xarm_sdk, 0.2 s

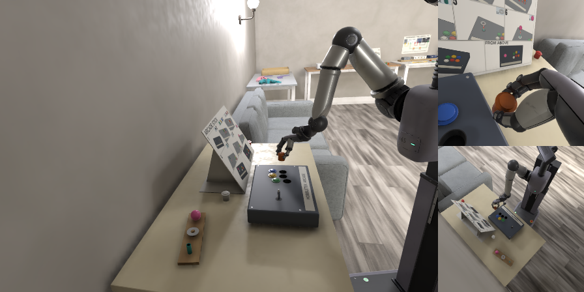R 452 -253 101, 44 13 -89, 31 -95 2, 23, tips 13 21 104, 20 57 105, 5 57 105, -8 36 47. Base. Camera 716 707 553, 0 -93 -37, -100 4 -9
arm.set_servo_cartesian([452.2, -253.0, 101.4, 179.0, -27.0, 18.6])
arm.set_gripper_position(244)
arm.move_thumb(12.7, 21.4, 104.1)
arm.move_index(20.0, 56.7, 105.1)
arm.move_middle(5.0, 57.4, 105.0)
arm.move_ring(-8.4, 35.9, 46.6)
base.move(0.0, 0.0, 0.0)

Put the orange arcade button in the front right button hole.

arm.set_servo_cartesian([461.4, -191.8, 103.6, 179.4, -26.3, 24.5])
arm.set_gripper_position(86)
arm.move_thumb(13.8, 34.0, 100.7)
arm.move_index(19.0, 49.9, 103.4)
arm.move_middle(4.9, 50.7, 102.9)
arm.move_ring(-8.3, 36.0, 46.5)
base.move(-0.1, -0.1, 0.0)
